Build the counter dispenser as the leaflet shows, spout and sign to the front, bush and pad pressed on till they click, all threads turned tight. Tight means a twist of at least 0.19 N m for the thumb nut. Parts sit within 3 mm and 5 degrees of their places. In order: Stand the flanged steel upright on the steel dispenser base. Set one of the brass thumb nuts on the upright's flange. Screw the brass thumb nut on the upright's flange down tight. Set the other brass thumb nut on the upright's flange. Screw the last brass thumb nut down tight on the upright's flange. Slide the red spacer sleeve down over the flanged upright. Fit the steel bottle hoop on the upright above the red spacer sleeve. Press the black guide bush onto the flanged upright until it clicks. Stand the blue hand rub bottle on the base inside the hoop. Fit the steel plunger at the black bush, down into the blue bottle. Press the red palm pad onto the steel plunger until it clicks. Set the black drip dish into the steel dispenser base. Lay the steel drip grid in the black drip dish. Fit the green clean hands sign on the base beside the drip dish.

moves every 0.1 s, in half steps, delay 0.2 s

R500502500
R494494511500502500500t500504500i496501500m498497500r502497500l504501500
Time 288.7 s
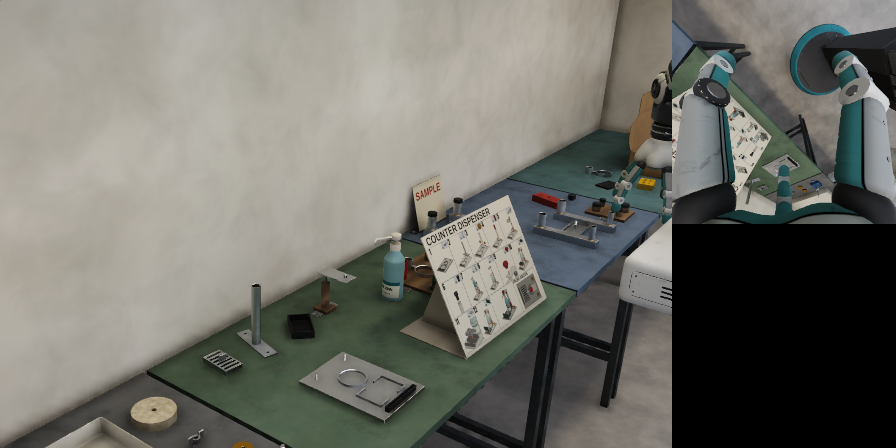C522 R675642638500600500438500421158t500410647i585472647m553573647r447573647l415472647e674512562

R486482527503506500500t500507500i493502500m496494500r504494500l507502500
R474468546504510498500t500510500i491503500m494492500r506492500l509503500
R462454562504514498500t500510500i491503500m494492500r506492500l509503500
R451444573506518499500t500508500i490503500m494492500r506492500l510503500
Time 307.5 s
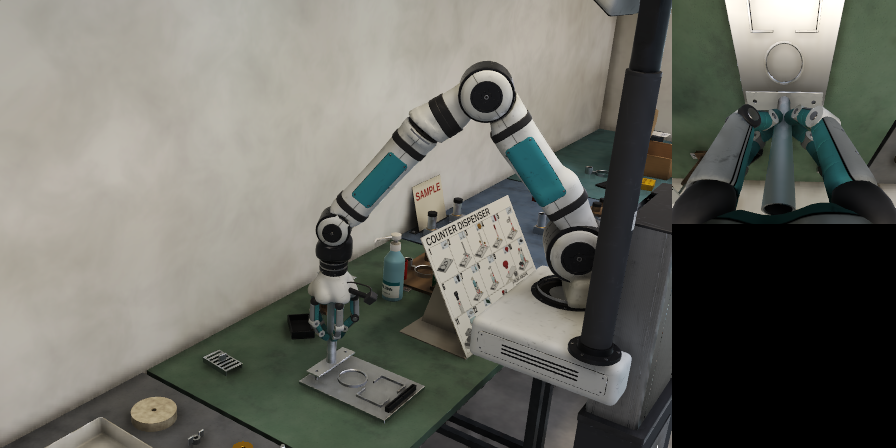C522 R503712612501600502400500501016t500484647i514495646m509512647r491514648l483494648e571575598

R503510500
R503510500
R503510500
R502512501
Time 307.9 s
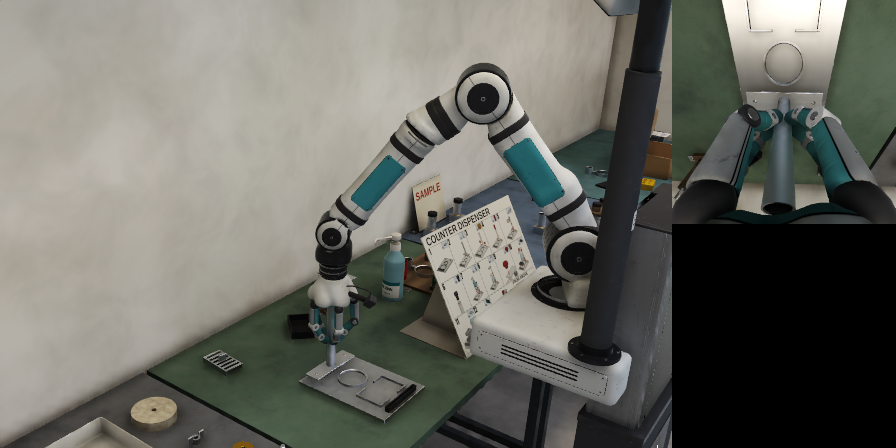C522 R503714612501600502400500501016t500484647i514496646m509512647r490513647l483494648e570576599

R502510501
R502508501l518508489
R503504500
hold
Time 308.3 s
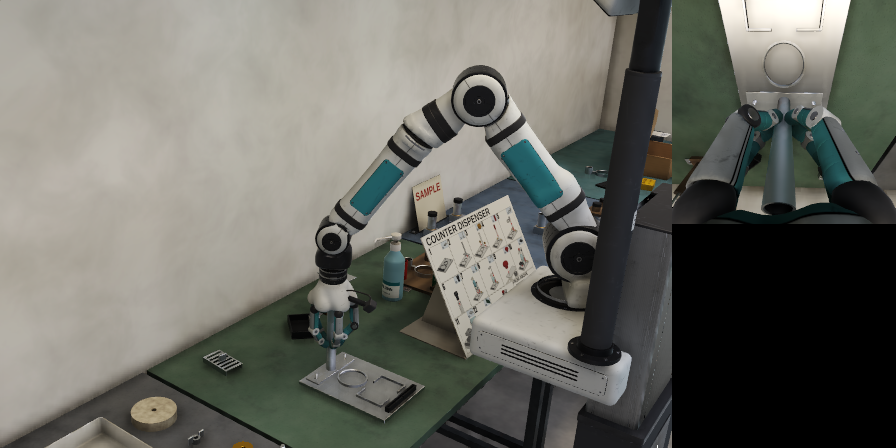C522 R503717612501600502400501501016t500484647i514496646m509512647r490513647l483494647e568577599

hold
R502500501
hold
hold
hold
Rt499512493i487504493r509484490
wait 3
Rt499510495i489503494m491490493r508486492l515507491
Rt500504498i495501498m496496498r503494497l507503497
Rt500499500i501500500m501500500r500500499l500499500
Rr499500500l499500500
Rm500501500r499500500
Rt500500499i501500499m500501499r500500499l499500499
Rt500498499i502499499m501502499r499502499l498500499
Rt500494499i506498499m504506499r496505499l495499499
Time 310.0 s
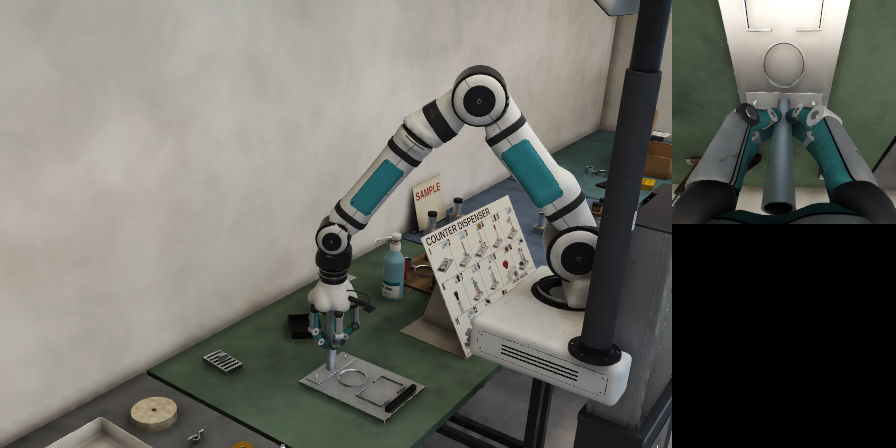C522 R503717612501600502400500501020t500482647i516495647m510513647r489515648l481493648e568577599

Rt500491500i508497500m506508500r494507499l493498499
Rt500494500i507498501m504506500r496505500l495499500
hold
hold
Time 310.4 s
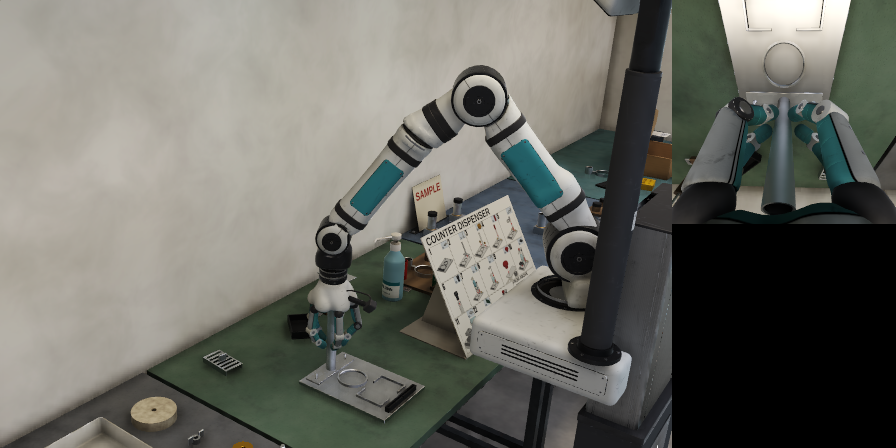C522 R503717612501600502400500501033t500475646i522493646m514519646r485520646l477492647e568577599

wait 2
R503478500
R503452500
R503424500
R502412501
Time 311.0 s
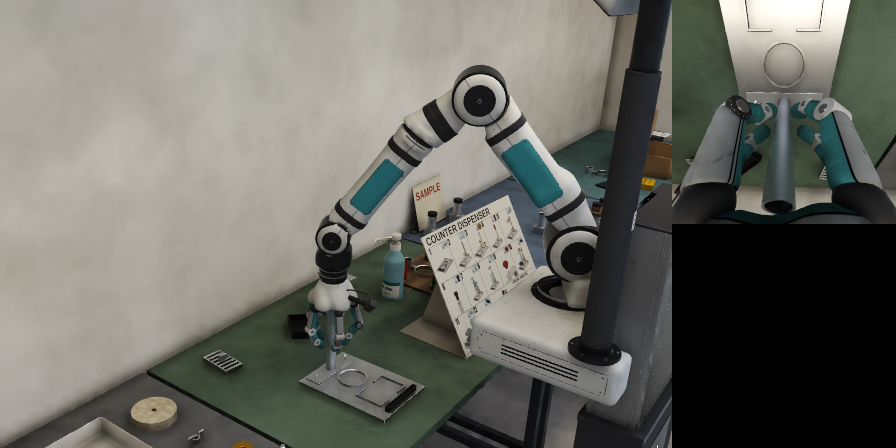C522 R503715612501600502400501501037t500474646i524492646m515521646r484521647l475492647e569577599

R502420501
R503440503503502500500
R505458509506500505500
R509468523510498513500
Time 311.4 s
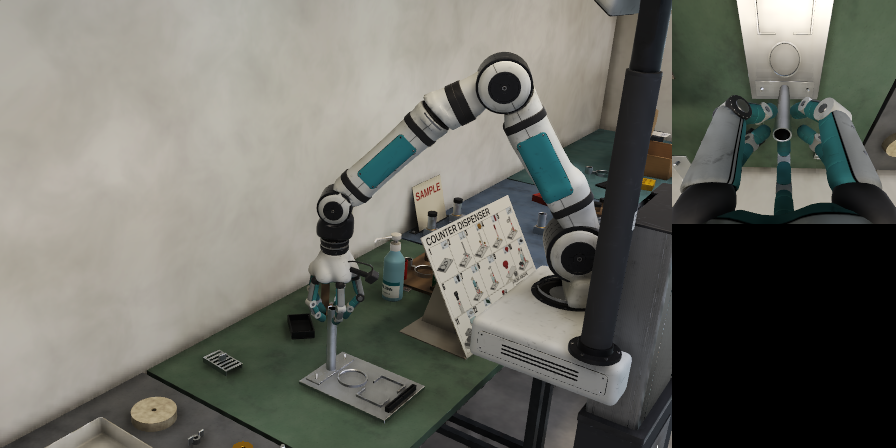C522 R503698612500600503400500501037t500474646i524492646m515521646r484521647l475492647e580570597

R521470553518490522500
R530466581527480527500
R540464600535472523500
R547468610540468517500
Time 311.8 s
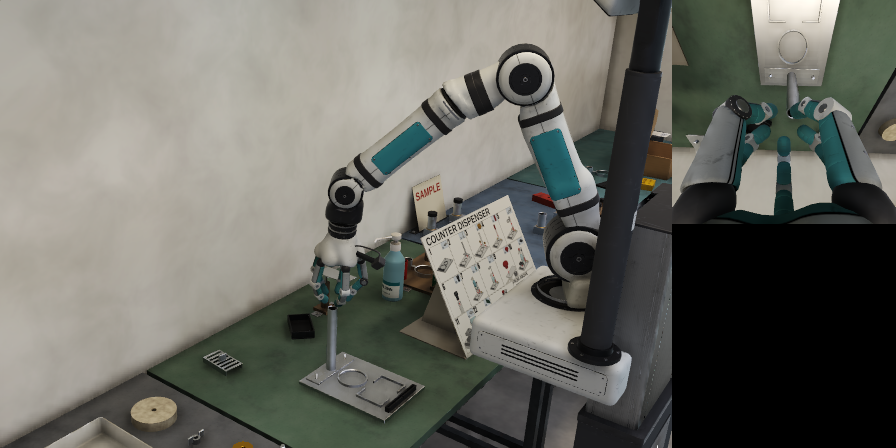C522 R505690618491599511400491498037t500474646i524492646m515521646r484521647l475492647e589566596

R550472616542470509500
R552476617544472500500
R555480617544474490500
R557484616542478483500
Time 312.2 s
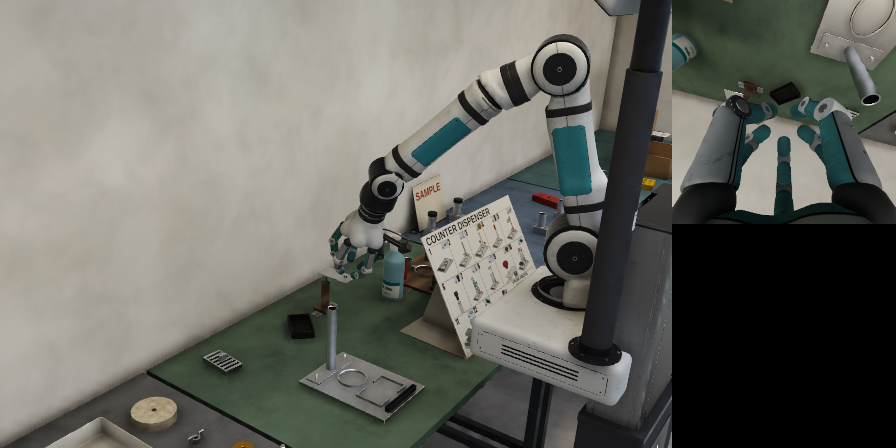C522 R513683641473591532406482473037t500474646i525492647m515521646r484521647l475492647e604561595

R559486615536482478500
R561490615531486474500
R564496614527490473500
R567500614521494474500
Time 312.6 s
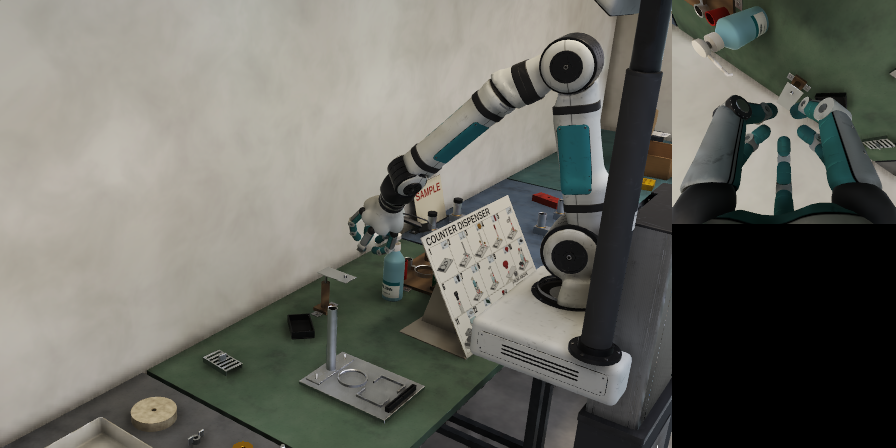C522 R525679666475581552411502454037t500474646i525492647m515521646r484521647l475492647e608561597

R570504614513500477500
R571506612506504479500
R575512610498506480500
R576516609493506484500
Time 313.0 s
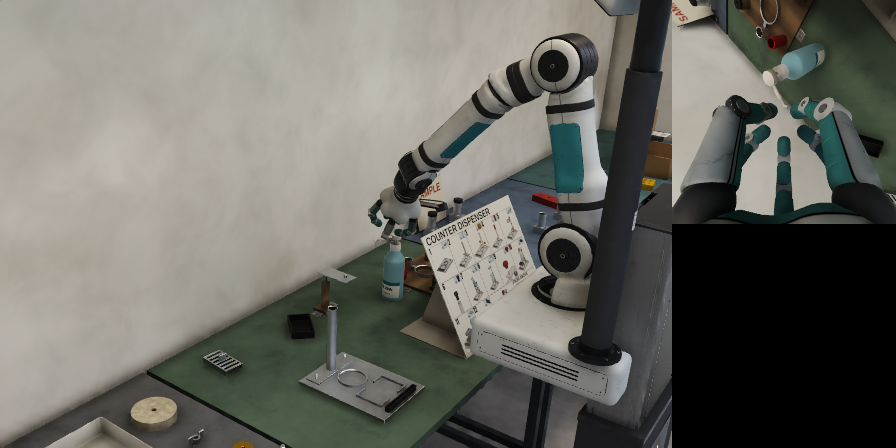C522 R540678690486576563416525451037t500474646i525492647m515521646r484521647l475492647e606562602

R577522604485506487500
R577526599480504489500
R571528587477502494500
R564530573475502495500
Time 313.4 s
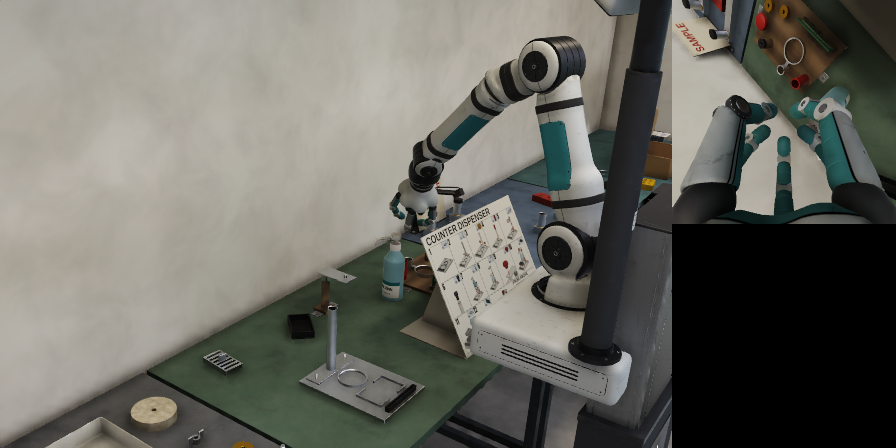C522 R556681713497581558418532452037t500474646i525492647m515521646r484521647l475492647e603565614

R561532568473500498500
R564540567467498502500
R570548570464498507500
R568560566458498510500
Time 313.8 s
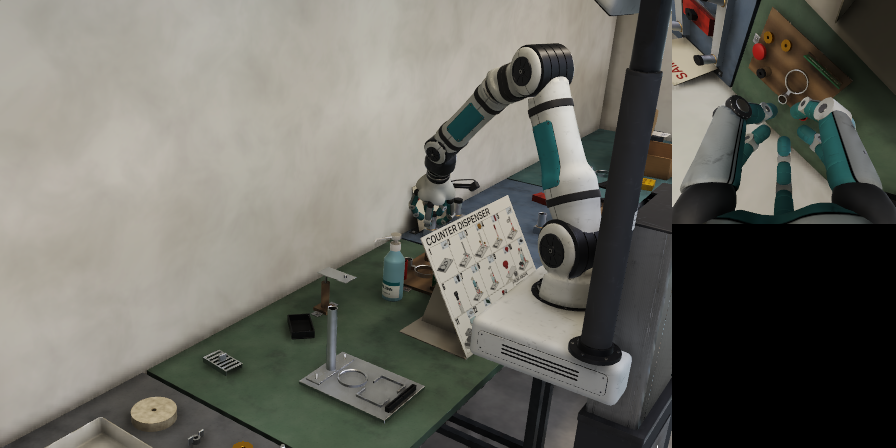C522 R570688729501591542418525448037t500474646i525492647m515521646r484521647l475492647e603571629

R563568559456498513500
R556578551457498514500
R546588538462498515500
R532588524469498513500
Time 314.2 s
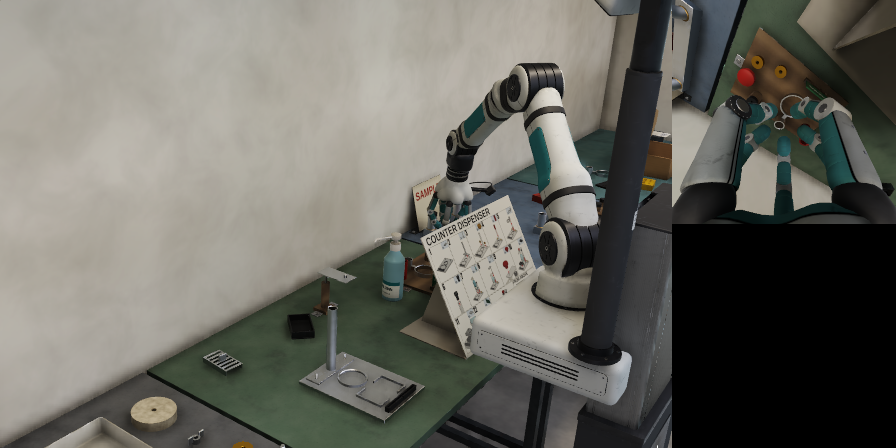C522 R584700743494599512418502443037t500474646i525492647m515521646r484521647l475492647e607585650

R515570513482498509500
R505544504
R501520498
hold
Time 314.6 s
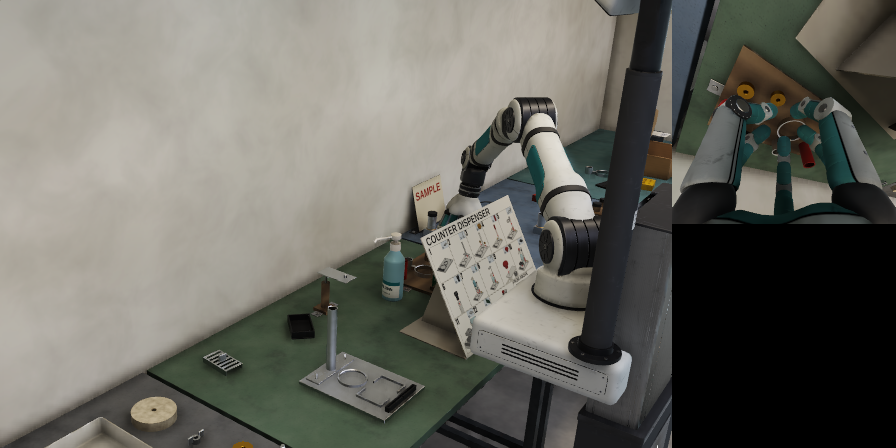C522 R591718748485598489420481443037t500474646i525492647m515521646r484521647l475492647e612606667

hold
hold
hold
hold
R497500497
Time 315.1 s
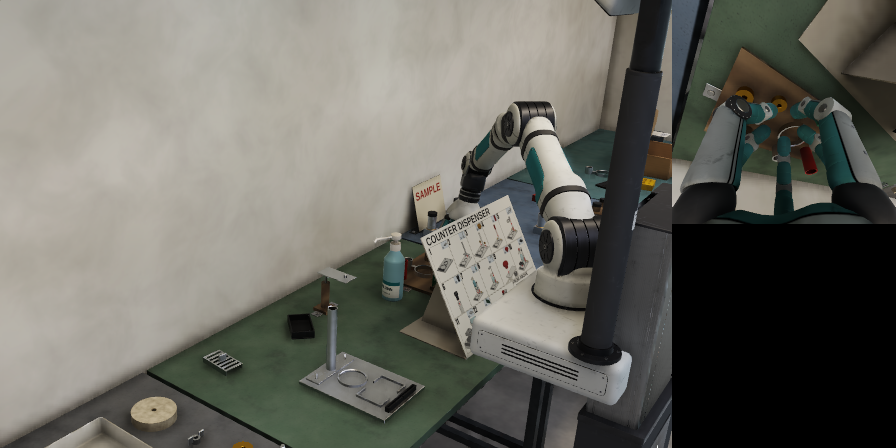C522 R591720748484598489420481443037t500474646i525492647m515521646r484521647l475492647e612607668

hold
hold
hold
R501518498r500499500l501500500
R502534501t500503499i495501498m497496498r503495498l506502497
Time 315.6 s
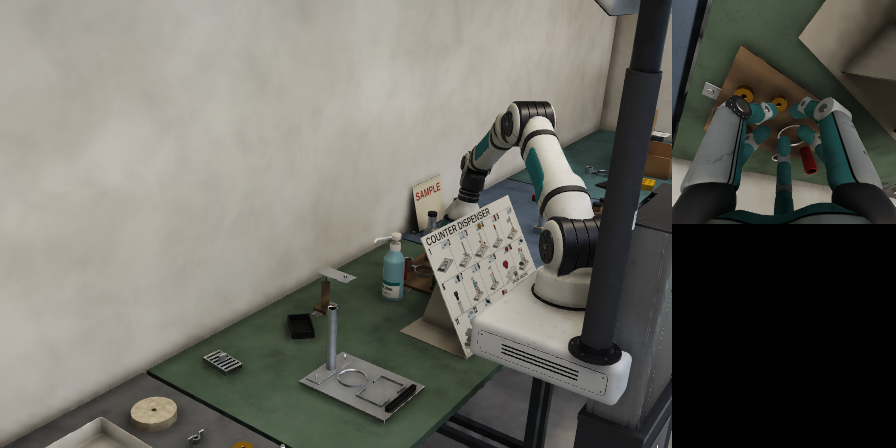C522 R591720748484598489420481443037t500474646i525492647m515521646r484521647l475492647e611607668

R502544501t500501500i499500500m500499500r501499500l501500500
R502542501500500500500t500502500i497501499m499498499r502497499l504501499
R501538498t500505498i493503497m496494497r505494497l508502497
R501530498t500500501i501500501m501501501r499501501l498499501
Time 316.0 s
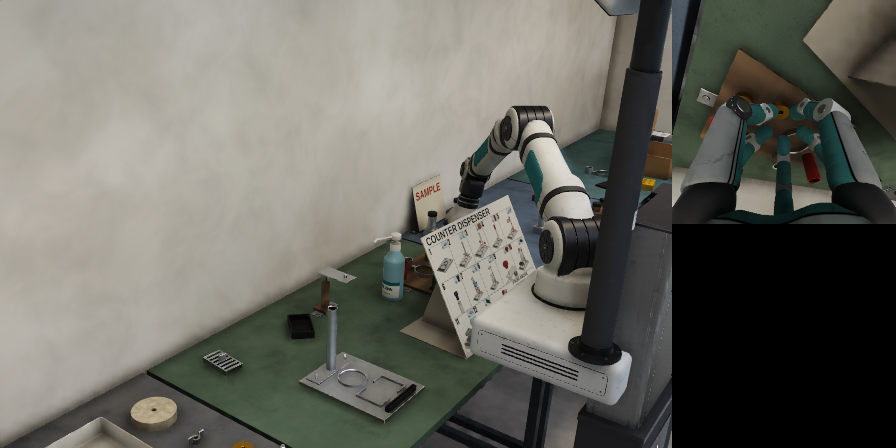C522 R591726749484598489420481443032t500475646i522493646m514519645r486519646l478493646e611611669

R501516498500500500500l496499501
Ri505498502l494498502
Rt500497501l497499501
Ri501499500r500501500l499500500
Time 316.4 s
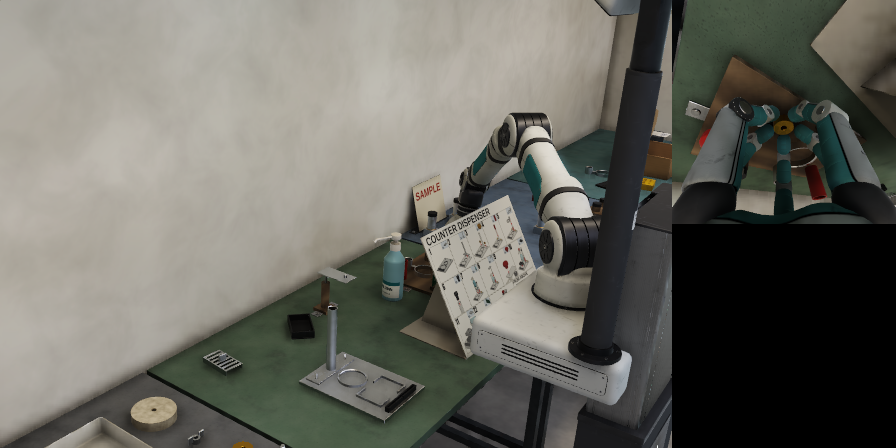C522 R591732749485598489420481443029t500477646i521493646m514518646r486518646l479493646e611614671

Rt500500501i498500500m499499500r502498500l502501500
Rt500503501i495501500m497496500r504496500l505502500
Ri495502500
Rt500505500i495502500m497496500r503495500l505501500
Rt500505500i495502500m497496500r503495500l505501500
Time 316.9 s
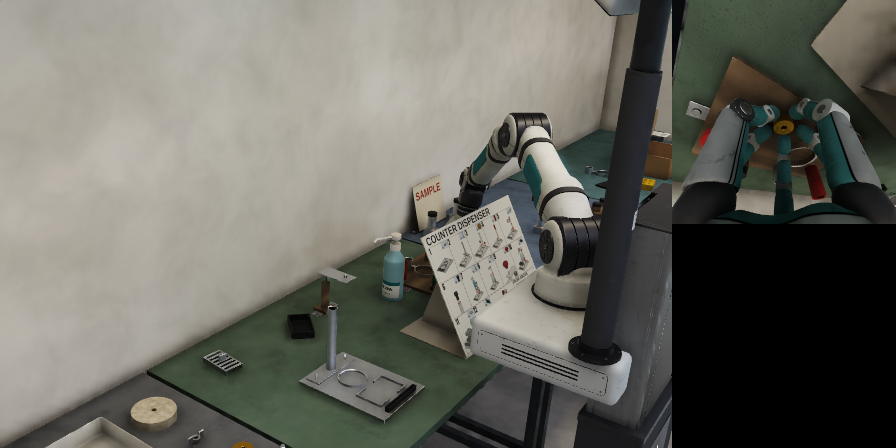C522 R591732749485598489420481443029t500478646i522492647m514519647r487518647l478493647e611614671

R500502497t500500499i495502500m497496500r501499500l505502500
Rt500501499i498501499m499498499r502497498l502501499
Rt500506497i493502496m495494496r506492495l507502496
Rt500510495i488504492m492489492r509487492l513504492
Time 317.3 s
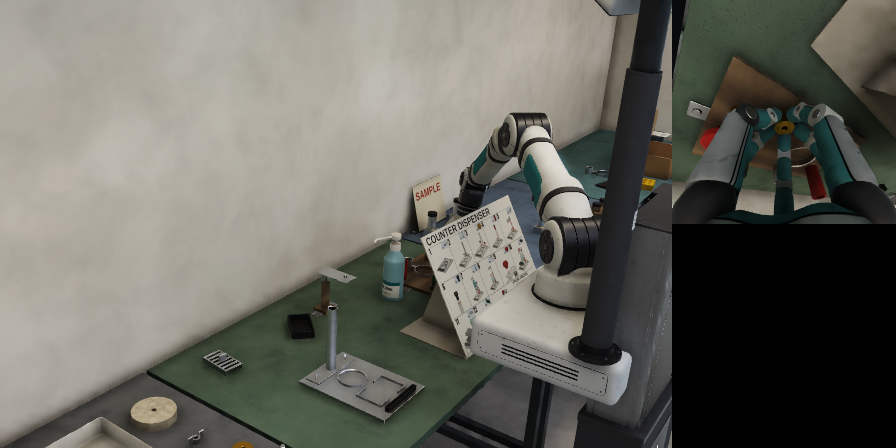C522 R591732748485598489420481443023t500481647i518494648m511516648r489516648l482494648e611614671

Rt500511494i485505491m491487491r510485490l515505491
Rr510486491
hold
Rl514504492
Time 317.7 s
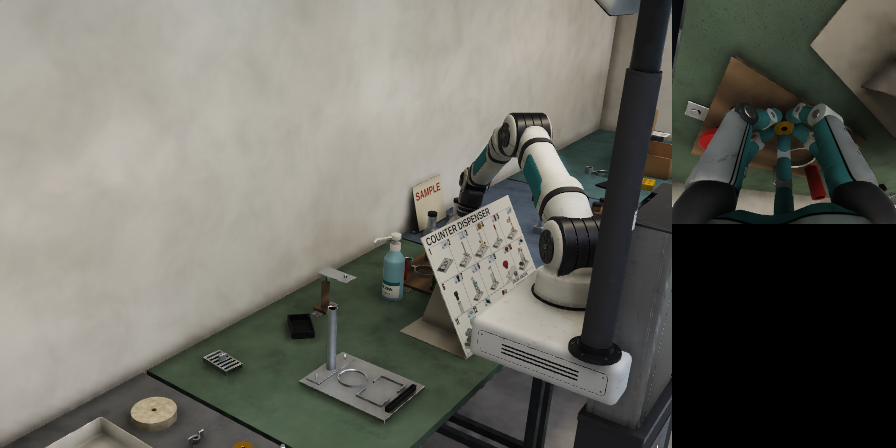C522 R591732748485598489420481443020t500482646i517494646m511515646r490514647l483495646e611614671

Rt500510495
hold
R500498500
R500480497
R495460493
R482442478
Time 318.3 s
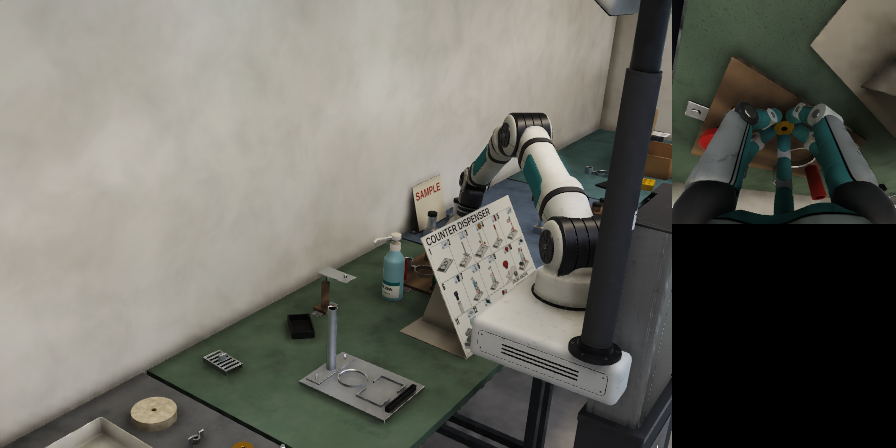C522 R591732749485598489420481443020t500482646i517494646m511514646r490514647l483495646e611614671

R469434459l515503492
R454422439500496500500
R443418425500492500500
R435420416503490500500
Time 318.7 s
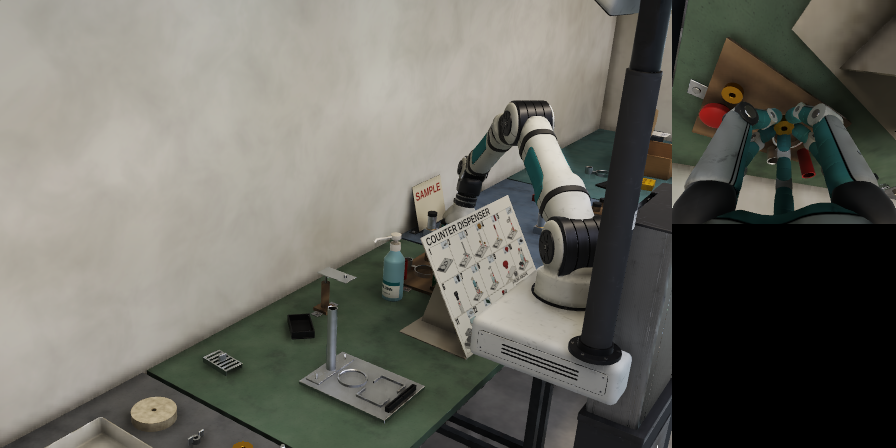C522 R587721744484598489420481443019t500482646i517494646m511514646r490514647l483495646e610604666

R434426410502488501500
R432432406500488500500
R433438404498488499500
R432444400497486500500
